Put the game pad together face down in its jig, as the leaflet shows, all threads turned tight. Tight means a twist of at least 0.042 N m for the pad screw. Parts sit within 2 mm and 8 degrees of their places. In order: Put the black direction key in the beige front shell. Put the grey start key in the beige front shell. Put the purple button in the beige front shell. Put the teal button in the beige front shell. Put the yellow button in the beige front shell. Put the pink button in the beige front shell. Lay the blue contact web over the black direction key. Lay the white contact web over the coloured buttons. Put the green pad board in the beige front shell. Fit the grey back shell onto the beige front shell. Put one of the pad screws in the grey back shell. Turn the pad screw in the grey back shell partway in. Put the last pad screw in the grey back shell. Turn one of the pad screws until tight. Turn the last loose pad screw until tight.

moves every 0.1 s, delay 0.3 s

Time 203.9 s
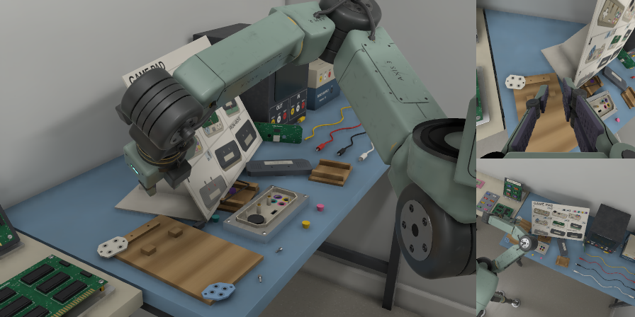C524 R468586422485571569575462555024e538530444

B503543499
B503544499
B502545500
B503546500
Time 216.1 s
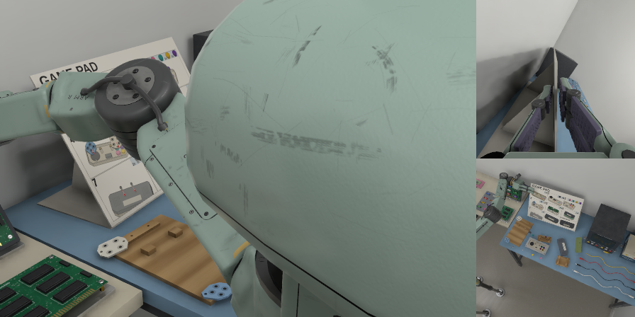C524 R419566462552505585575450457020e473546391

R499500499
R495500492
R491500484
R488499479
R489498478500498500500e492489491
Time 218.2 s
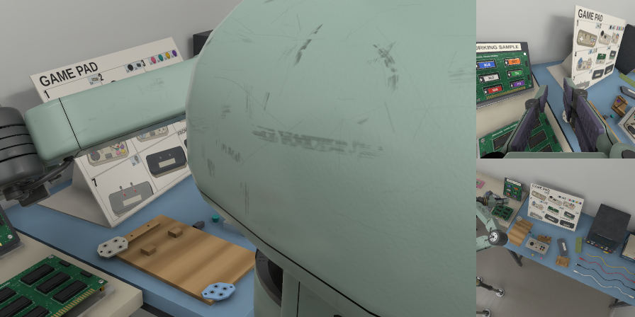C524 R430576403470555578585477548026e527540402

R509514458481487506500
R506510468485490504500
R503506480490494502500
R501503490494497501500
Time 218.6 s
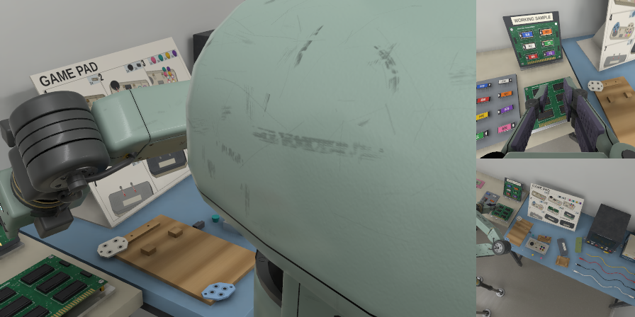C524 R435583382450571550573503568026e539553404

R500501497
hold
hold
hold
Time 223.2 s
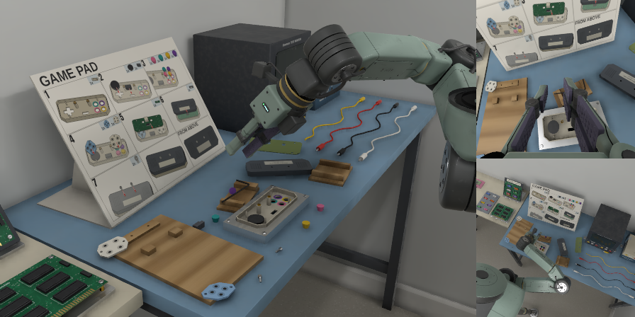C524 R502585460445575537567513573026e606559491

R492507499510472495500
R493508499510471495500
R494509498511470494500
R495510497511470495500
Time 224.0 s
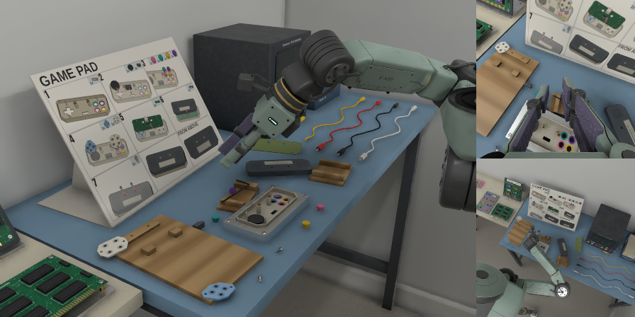C524 R498591459437576514505486599022e614571491

R502514493513469503500
R503515492512470503500
R504515492512471502500
R504512493509477501500
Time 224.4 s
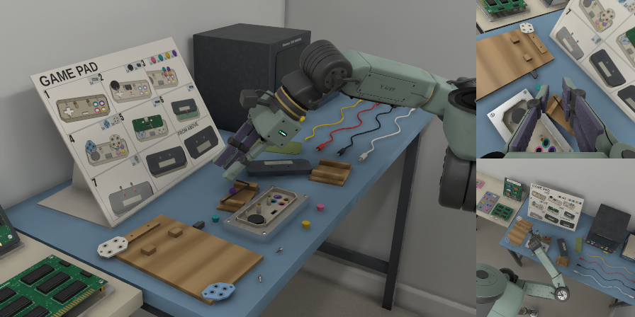C524 R498597457434575497459467585022e619580489

R503508495507484501500
hold
R500502499501497500500
hold
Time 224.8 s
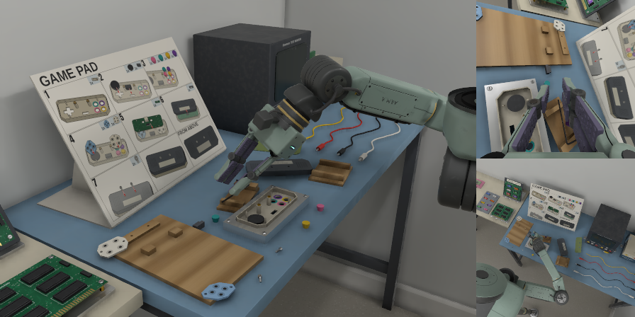C524 R499602454435574485437457564022e621587487

hold
R493503497503500490500
R486506493505500479500
R480508491507501471500
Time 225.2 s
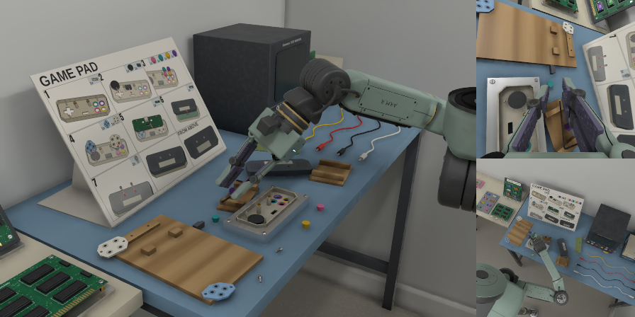C524 R499602454435574484434455560022e621588487

R478509490508501468500
R476510490509501466500
R477511490508501468500
R485514493506501478500
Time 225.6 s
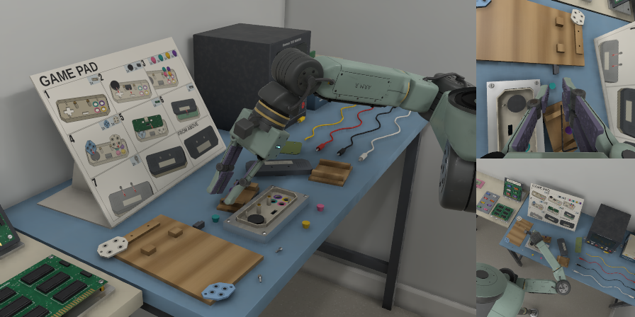C524 R493605451460591490423473558022e593565494

R492518496503500488500
R497518499
R499514499
R500507499
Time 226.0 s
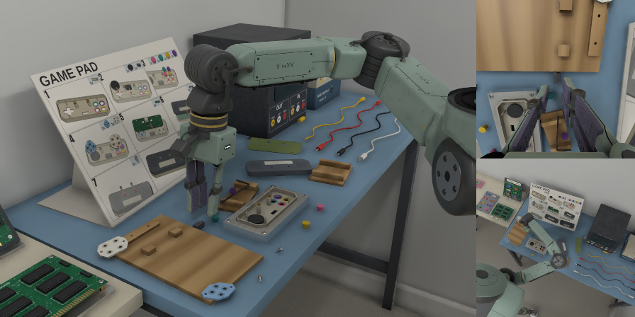C524 R485612447500600500418500557022e565554490

R501503500
hold
hold
R499500500
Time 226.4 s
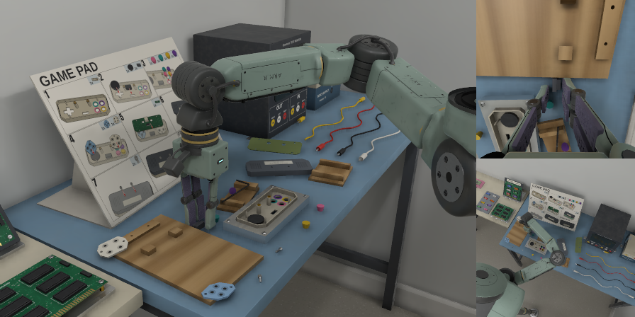C524 R485615447500600500418500557022e564555490

R498500501
hold
hold
hold
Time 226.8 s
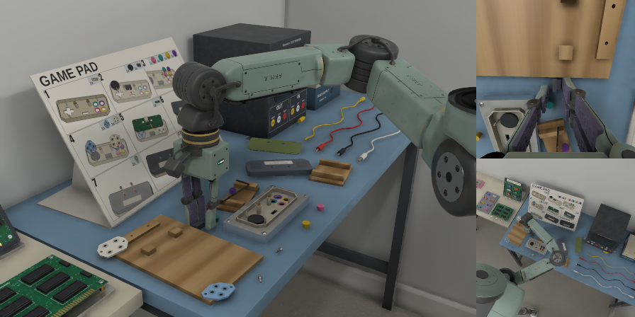C524 R485615447500600500418500557022e564555491

R500499500501500500487
hold
R500500500
hold
hold
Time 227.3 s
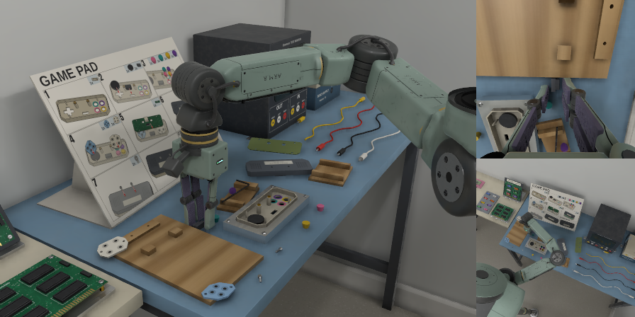C524 R484615447500600500418500557015e564555490

hold
R499500502500500500496
R496499504500500500504
R493498508
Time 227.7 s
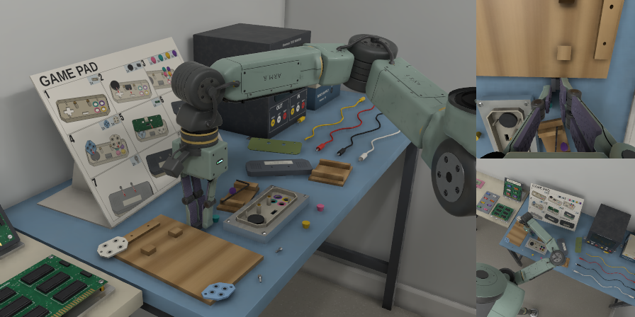C524 R484615448500600500418500557013e564555490

R490498511
R490499515
R492500516
R494500518
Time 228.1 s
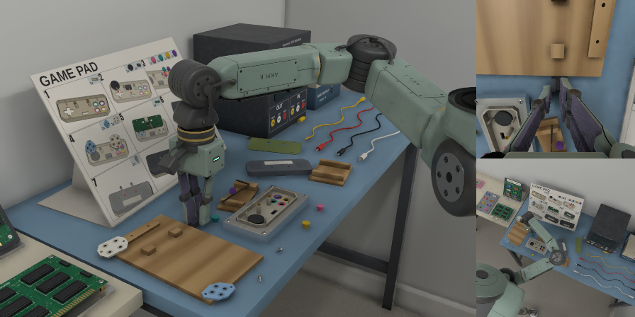C524 R482615451500600500418500557013e563555490

R495500517
R496501515
R497502511
R498502506
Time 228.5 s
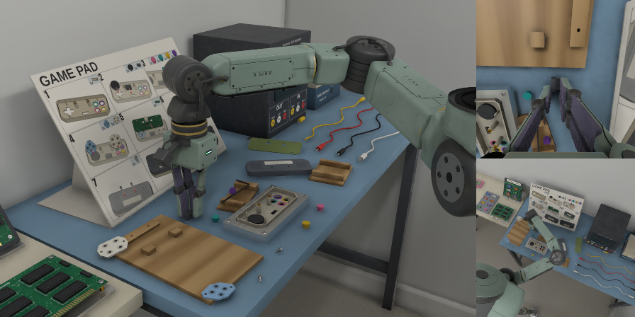C524 R479615458500600500418500557013e563556490

hold
R500501500
hold
hold
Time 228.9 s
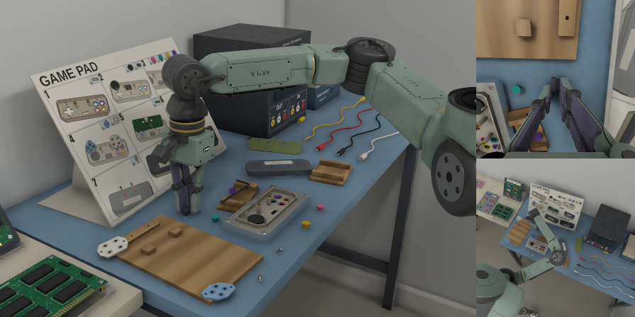C524 R478615461500600500418500557013e563556490

R500501500500500500510
hold
R500500500
hold
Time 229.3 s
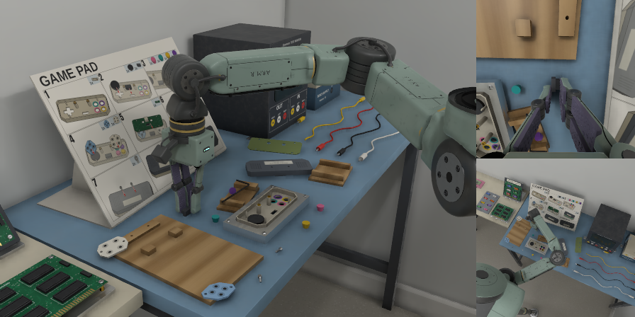C524 R478615461500600500418500557014e564556490

hold
hold
R500496499500507500508
R500493498500515500500
R500493498500523500500
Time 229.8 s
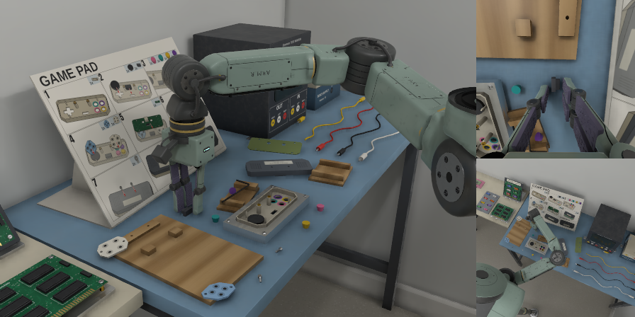C524 R478615461500600500418499557023e564556490

R500497498500530500500
R501499498500533500500
R501500497499533500500
R501499497500534500500
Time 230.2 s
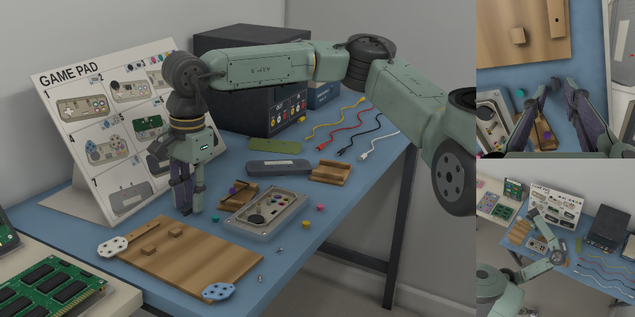C524 R478613460500600500434499575031e564553490

R500499497500534500500e500496499
R500499497500533500500
R500500497500533500500
R501500497500534500500
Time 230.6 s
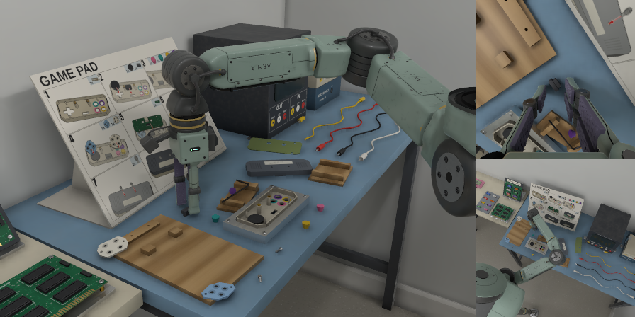C524 R478613459500600500476500597031e564551489

R501500497500533500500
R500500498500532500500
R500501498500530500500
R500504498500520500500
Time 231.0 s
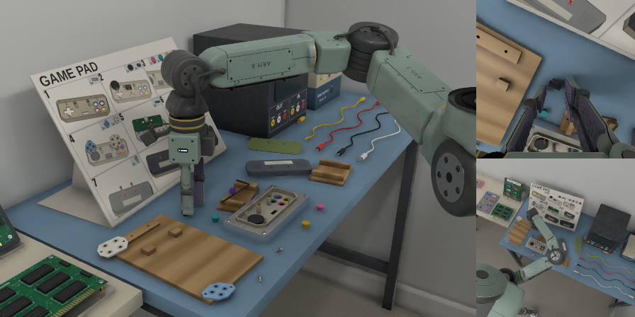C524 R479613458500600500524500597031e564548488

R500507498500508500500
R500506499
hold
hold
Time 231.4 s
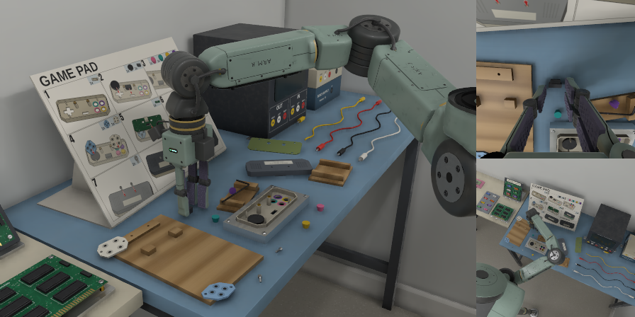C524 R479614457500600500556500583031e563546488

R500500500500500500489
hold
hold
hold
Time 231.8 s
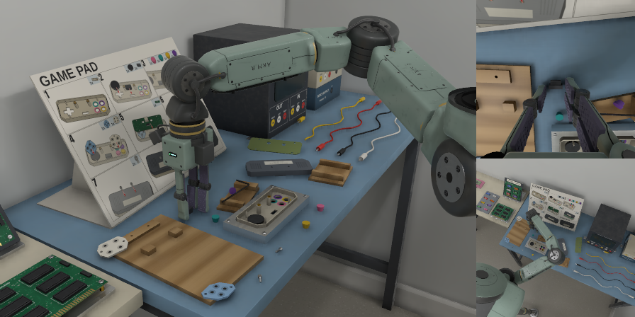C524 R479615457500600500556500583030e563547488

R500498500
R500488500
R502477500
R511469502497500497500
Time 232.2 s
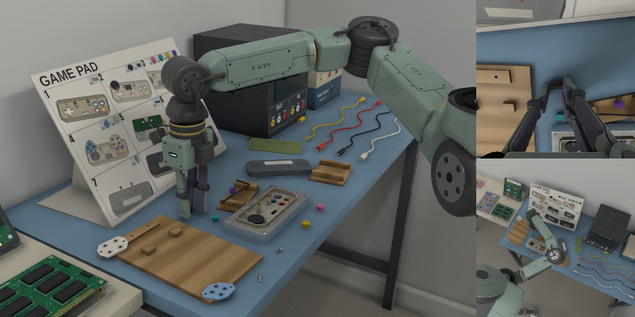C524 R479614457500600500556500583022e563546488

R524469503495500492500
R539479506492500487500
R549492507490499484500
R556498509488499482500
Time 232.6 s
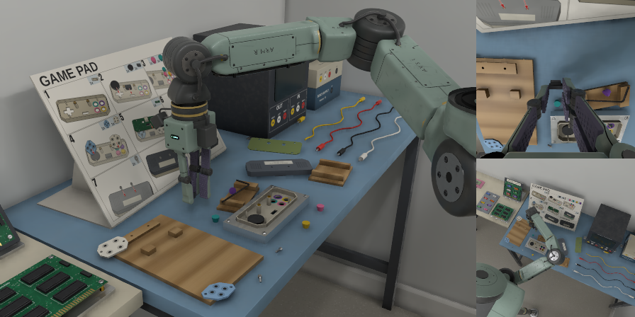C524 R484604457505600497556500583022e567542487

R557500508488499482500
R557500508488500481500
R557501508488500481500
R558501508487499481500
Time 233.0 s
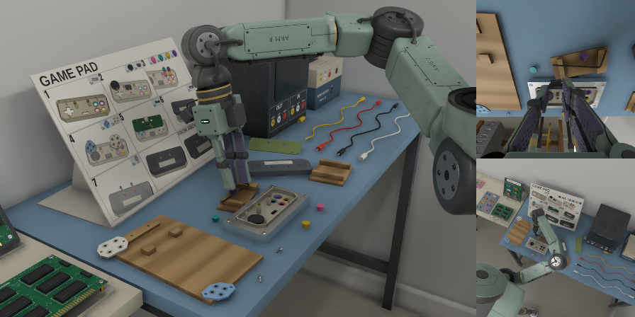C524 R507601461530593481555500584022e577543489

R555501507488499482500e523496499
R549503507490500483500e519492497
R540507506492500486500
R525516504494499491500
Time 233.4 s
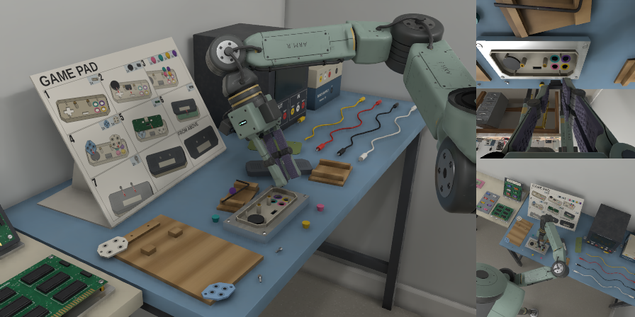C524 R530601464552579466555500584022e587545490

R509522501e499505502
R500521501500500499500e493495499
R497516502e493495499
R495509504
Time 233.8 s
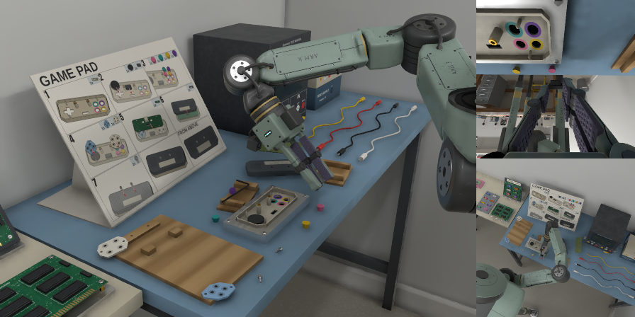C524 R539608465560570461554500584022e591546491

R494504504
R494500504
R495500503
R496500503502500503500
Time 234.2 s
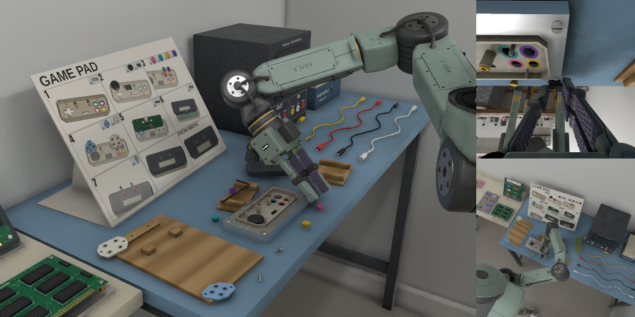C524 R537611466560570461554500584022e588546491

R496500503504500506497
R498499501507500511500
R500499500510500516500e530493495
R500499500512500519500
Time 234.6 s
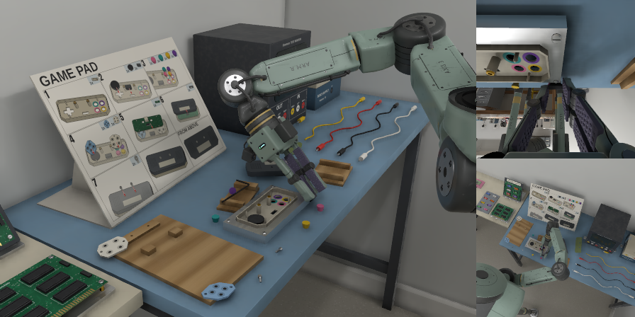C524 R536611467557573463554500584022e588545490

R500499500512500519500
R500500500512500519500
R501500499512500519500e539498489
R501500499512500519500e541515493
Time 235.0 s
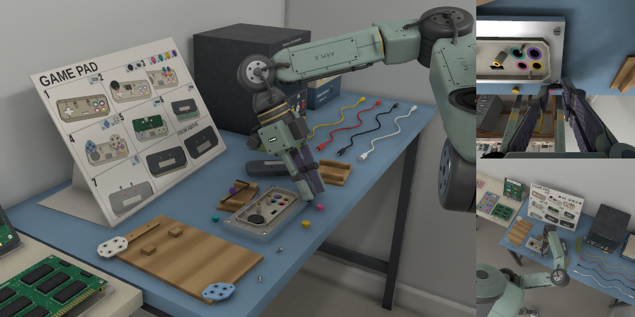C524 R536611467538589476554500584022e602541488

R500500500511501518500e539522494
R500500500510501516500
R500500500509500514500
hold
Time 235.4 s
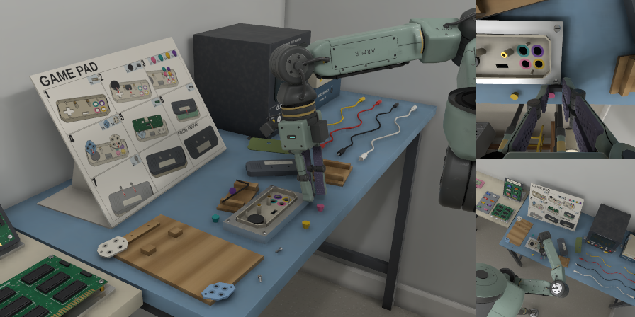C524 R537611466513599492554500584022e618545484

R499500501502500503500
R498500501500500501500
hold
R500500500
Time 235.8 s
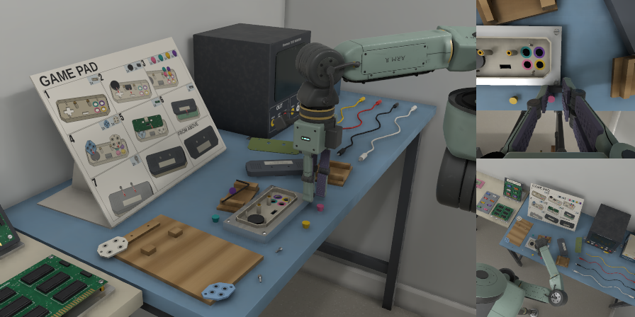C524 R537611466501600500554500584022e626547481

R503500498
R506499496
R506491496
R505483500499500498500
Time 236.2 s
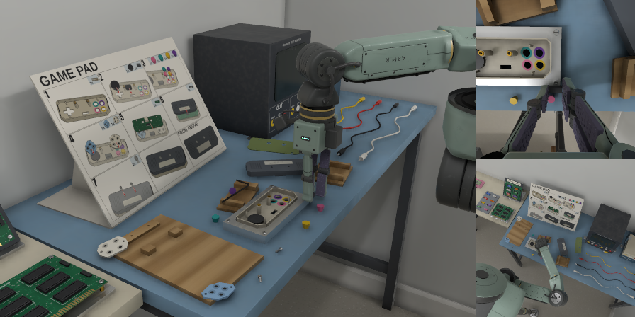C524 R537611466500600500554500584021e627547481

R508483508494500492500
R513490514489500485500
R513502515489500484500
R510511511492500487500
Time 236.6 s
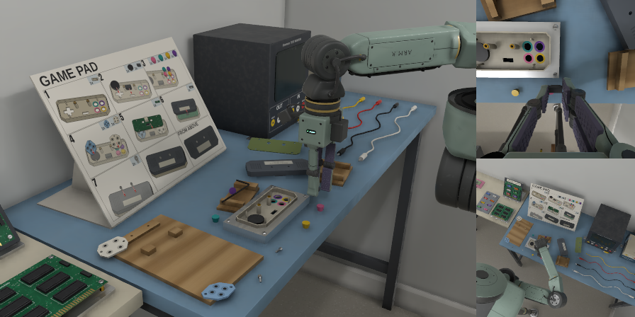C524 R540606466504600497554500584021e627545480

R506518505496500493500
R502519502
R500515500
R500510500
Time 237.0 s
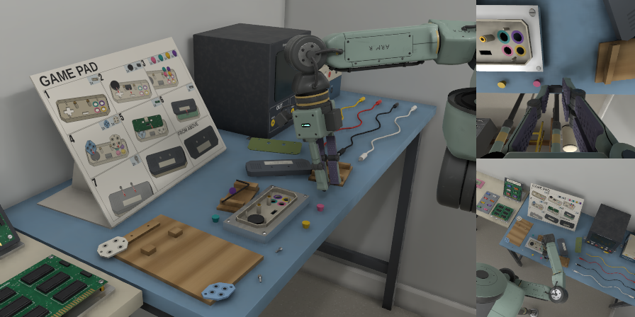C524 R544609471522596485554501584021e621545483

R500504500500500500500
R500501500
hold
hold
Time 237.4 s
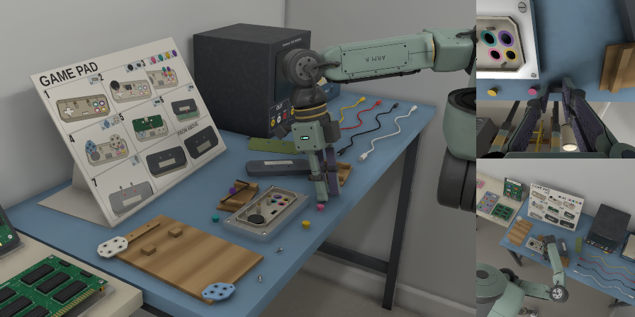C524 R545614471522596485554501584022e621547484

R500500500500500500508
hold
hold
hold
hold
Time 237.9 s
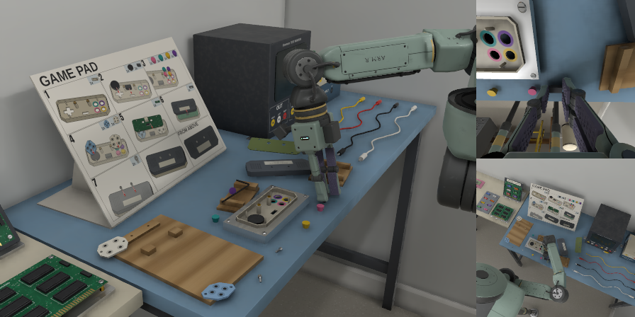C524 R544614471522596485554501584028e621547484

hold
R499494501501504500490
R498488502502510500500
R499489501504520501500
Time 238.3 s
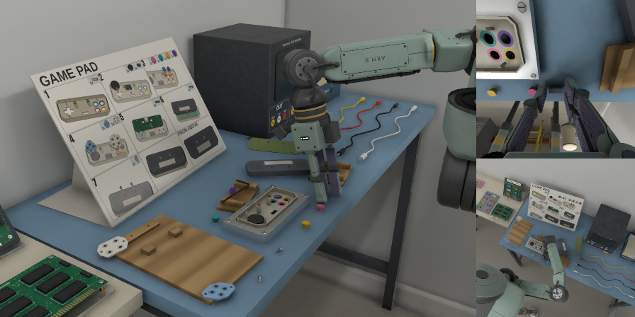C524 R545614471522596485554501584030e621547484

R500495500505529502500
R501499500506534502500e517493489
R501499500506535502500e517505493
R501500499506534502500e517506493
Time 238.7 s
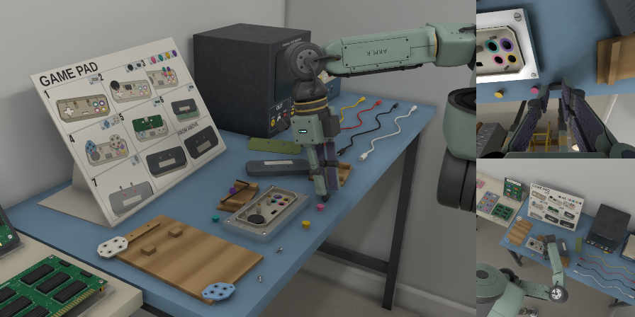C524 R544610471518597485570498571020e624543481

R501500499507535502500e516500491
R501499499507534502500e514504493
R501499499506535502500
R501500500506535502500e512497491
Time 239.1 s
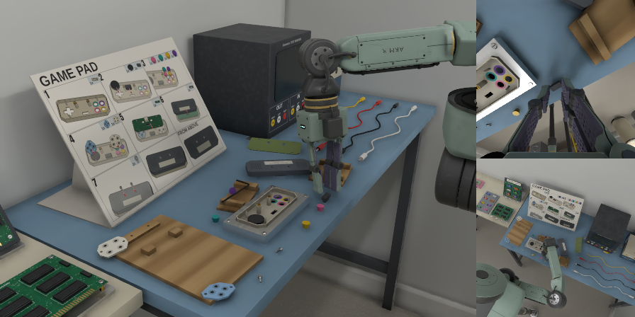C524 R545610471508599487596496529020e631543477

R502501499506535502500e511502493
R501502499506534502500e509503495
R500503499505529502500
R500507499503518501500
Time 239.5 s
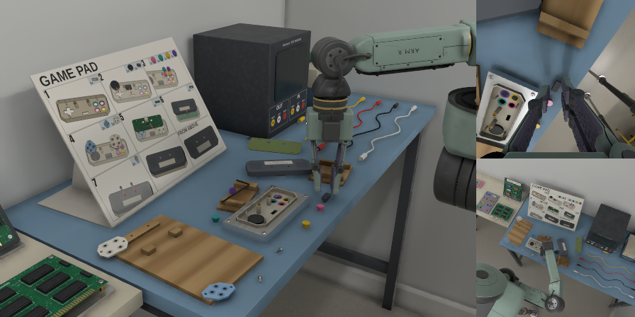C524 R545610471499600496596499473020e636544474

R500510499
R500508500500501500500
hold
hold
